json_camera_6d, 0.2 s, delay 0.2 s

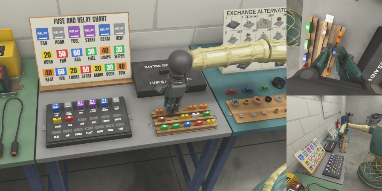R 114 43 1212, -6 70 71, -20 -71 68, 22. Base. Camera 1747, 6 -70 -71
{"arm": {"position": [0.114, 0.043, 1.212], "rotation": [-0.977, 0.103, -0.186, -0.203, -0.708, 0.676], "gripper": 0.022}, "base": [0.000, 0.000, 0.000]}

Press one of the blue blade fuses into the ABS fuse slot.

{"arm": {"position": [0.114, 0.054, 1.224], "rotation": [-0.977, 0.102, -0.186, -0.203, -0.708, 0.677], "gripper": 0.022}, "base": [0.000, 0.000, 0.001]}
